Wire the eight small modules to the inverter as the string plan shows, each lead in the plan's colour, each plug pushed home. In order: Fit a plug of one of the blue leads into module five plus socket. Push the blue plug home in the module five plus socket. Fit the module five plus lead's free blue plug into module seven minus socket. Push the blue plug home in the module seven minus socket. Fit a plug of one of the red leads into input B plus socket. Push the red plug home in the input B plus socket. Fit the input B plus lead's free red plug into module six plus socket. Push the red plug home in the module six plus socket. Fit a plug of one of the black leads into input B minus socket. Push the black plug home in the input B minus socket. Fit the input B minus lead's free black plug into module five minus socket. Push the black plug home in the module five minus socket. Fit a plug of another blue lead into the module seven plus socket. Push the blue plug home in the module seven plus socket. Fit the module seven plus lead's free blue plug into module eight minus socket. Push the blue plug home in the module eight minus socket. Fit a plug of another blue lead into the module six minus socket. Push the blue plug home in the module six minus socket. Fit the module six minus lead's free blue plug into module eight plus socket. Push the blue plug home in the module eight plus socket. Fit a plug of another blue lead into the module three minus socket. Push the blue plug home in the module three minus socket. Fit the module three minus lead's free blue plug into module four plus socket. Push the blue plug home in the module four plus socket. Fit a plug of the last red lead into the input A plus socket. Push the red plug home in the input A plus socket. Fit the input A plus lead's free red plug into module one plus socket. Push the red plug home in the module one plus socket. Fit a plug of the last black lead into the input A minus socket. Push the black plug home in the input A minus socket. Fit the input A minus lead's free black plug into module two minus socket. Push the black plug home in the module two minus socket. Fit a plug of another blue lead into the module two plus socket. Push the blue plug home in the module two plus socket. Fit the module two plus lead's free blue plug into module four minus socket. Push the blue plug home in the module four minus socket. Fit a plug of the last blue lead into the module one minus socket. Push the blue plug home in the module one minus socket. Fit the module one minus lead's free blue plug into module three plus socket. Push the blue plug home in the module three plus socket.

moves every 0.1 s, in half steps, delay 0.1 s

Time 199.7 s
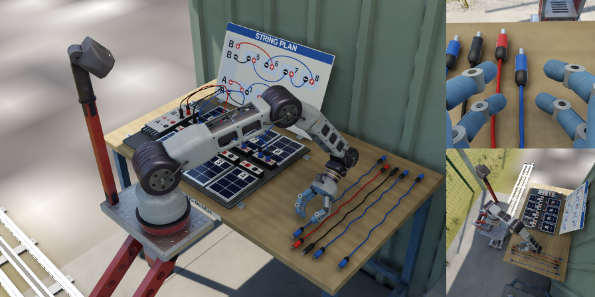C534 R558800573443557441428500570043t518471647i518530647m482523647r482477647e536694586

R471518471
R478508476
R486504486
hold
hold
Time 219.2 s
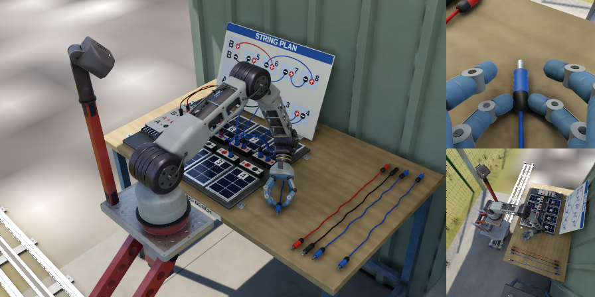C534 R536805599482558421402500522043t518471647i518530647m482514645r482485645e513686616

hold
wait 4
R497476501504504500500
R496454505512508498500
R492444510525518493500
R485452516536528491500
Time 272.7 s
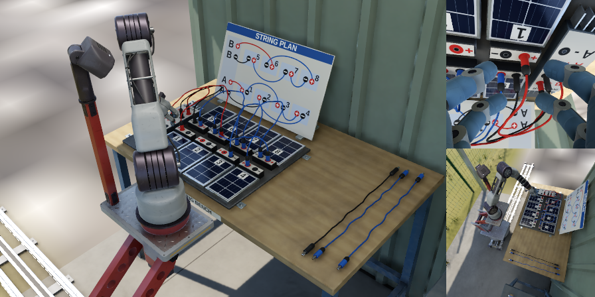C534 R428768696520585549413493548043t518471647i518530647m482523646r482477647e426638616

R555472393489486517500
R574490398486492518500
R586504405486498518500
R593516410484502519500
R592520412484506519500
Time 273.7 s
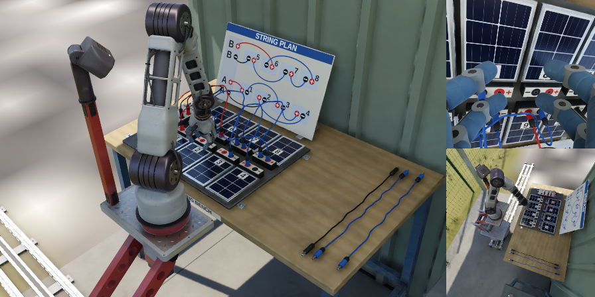C534 R468767649487595529418473551043t518471647i518530647m482523646r482477647e457623591

R592516417483514521500
R592518417483514521500
R593516419483512521500
R593516419485512522500
R593516419485510522500
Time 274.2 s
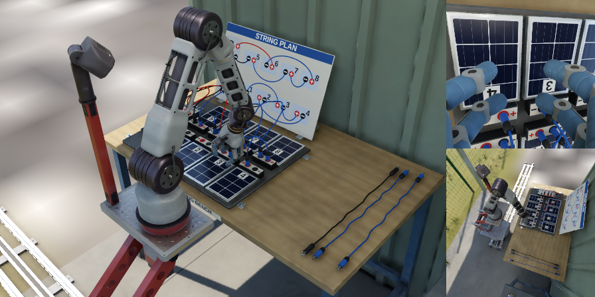C534 R491771627470594518431466564043t518471647i518530647m482523646r482477647e477627586

R594518417484506519500
R596518418484504519500
R596516418482502517500
R595518420481500514500
R593516421479496513500
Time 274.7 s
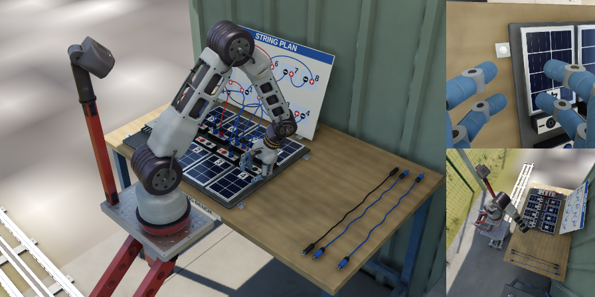C534 R515775605455589508441464572043t518471647i518530647m482523646r482477647e499636579

R595518420480494511500
R597518421477492510500
R596516423475490509500
R596516424473490508500
R594516424472490506500
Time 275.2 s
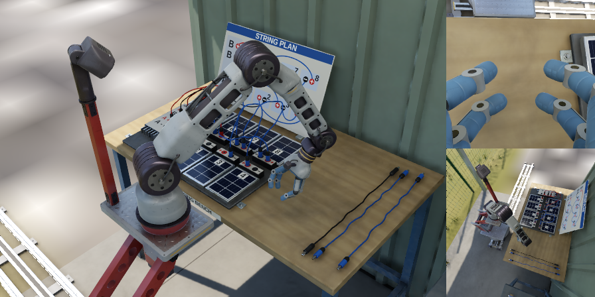C534 R539779584445583488440471575043t518471647i518530647m482523646r482477647e517650573

R594518424468488504500
R593520426466488503500
R589530430464490505500
R578540437464490505500
R553554450465488507500
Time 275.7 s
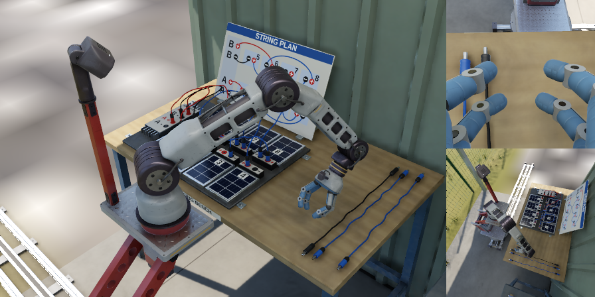C534 R562785563443572461435490575043t518471647i518530647m482523646r482477647e531669570

R530560465470488509500
R510556485477490510500
R502540494484492508500
R498522499
R500508500497496501500
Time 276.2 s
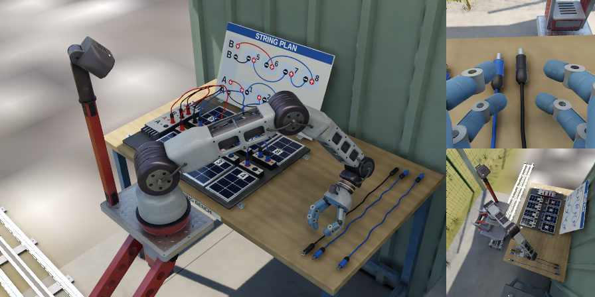C534 R567797555442558443430500571043t518471647i518530647m482523646r482477647e540692573

R499500502
hold
hold
hold
R489506491500500496500
R477512482498498488500
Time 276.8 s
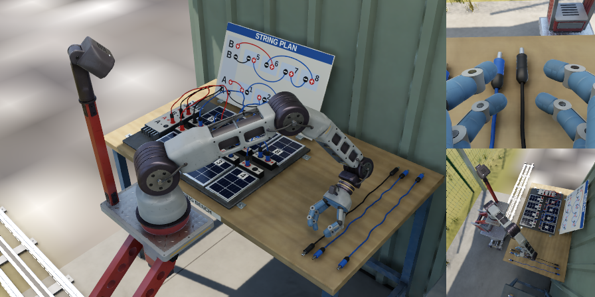C534 R567797555442557442429500570043t518471647i518530647m482523646r482477647e540693574

R466516473499498482500
R462520472501498481500
R462522472503498482500
R469522476502500484500
R478516485
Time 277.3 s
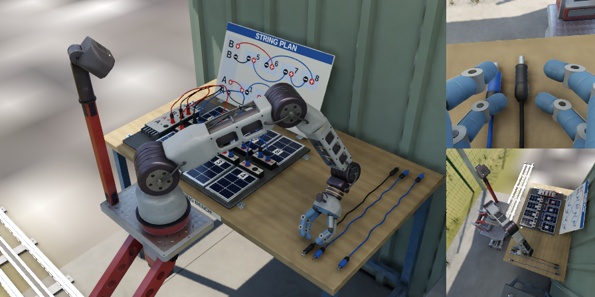C534 R559802549451564441429510569043t518471647i518530647m482523646r482477647e537683572

R487514495502502501500
R494510509503502514500
R498506514501502524500
R498504516499500523500
R499504513499500519500
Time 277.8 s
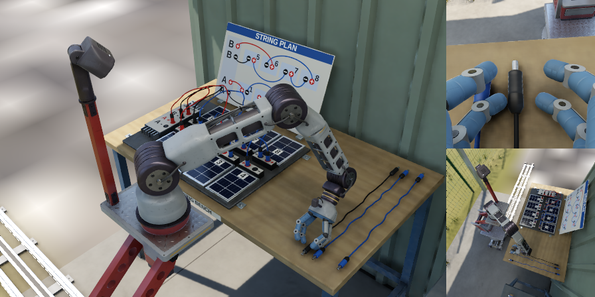C534 R556805549448563442429506570043t518471647i518530647m482523646r482477647e538686571

R499502508
hold
R498500499499500502500
hold
R500500500
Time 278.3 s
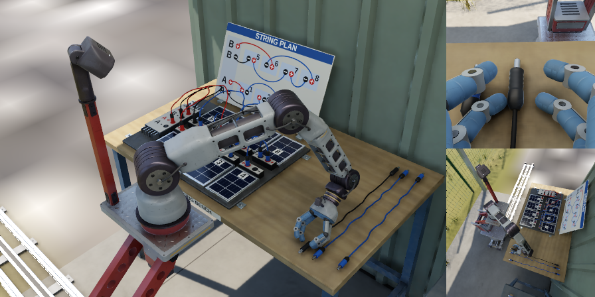C534 R555805551442558442429500570043t518471647i518530647m482523646r482477647e539691573

hold
Rm500490500r500509500
Rm500480493r500520493
Rm500480493r500520493
Rm500481491r500519491
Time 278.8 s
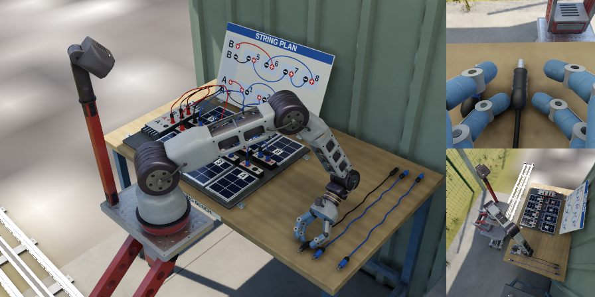C534 R555805551442557442429500570043t518471647i518530647m482516646r482484646e539691573

Rm500481491r500519491
hold
hold
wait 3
R498468499499502497500
R494434498500504496500
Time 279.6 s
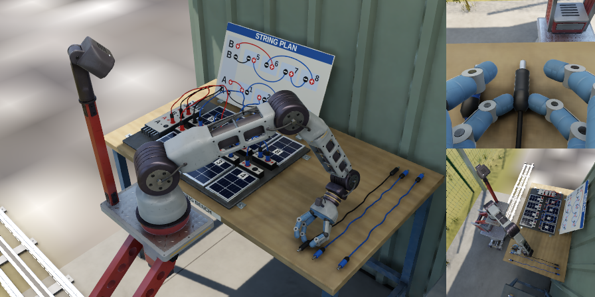C534 R555805551442557442429500570043t518471647i518530647m482514645r482486645e539691573

R480394496497512490500
R468376493495522485500
R460360492493528480500
R458358492494530478500
R455356493495532474500
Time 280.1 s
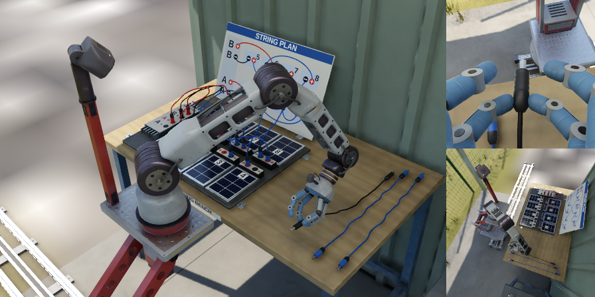C534 R549775549441563449442511580043t518471647i518530647m482514645r482486645e530665568

R455356493496532472500
R454358496497532471500
R454360503498532467500
R452360513500528463500
R451364525501524461500
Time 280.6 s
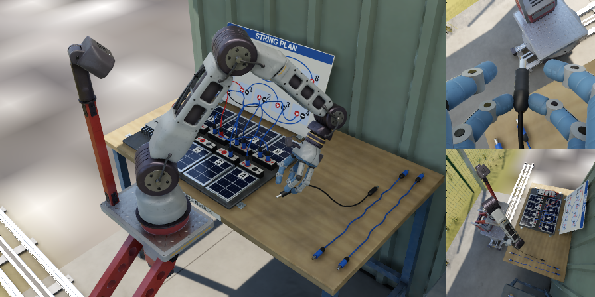C534 R537739549449578463471525593043t518471647i518530647m482514645r482486645e502632559

R448370542504520463500
R449376555507516462500
R451386568511510463500
R451400577512506466500
R459424574511502474500
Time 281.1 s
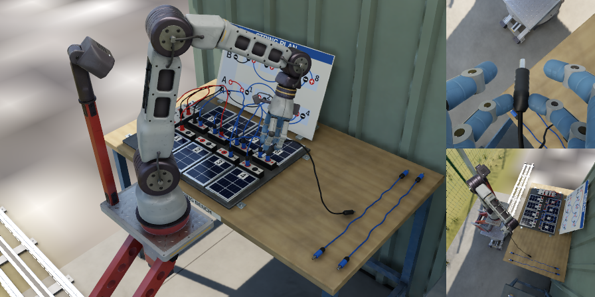C534 R525708563474593474493525597043t518471647i518530647m482514645r482486645e461614553

R464444561510500480500
R472460547510498487500
R474468537508498490500
R479474535507498492500
R477474534507498494500
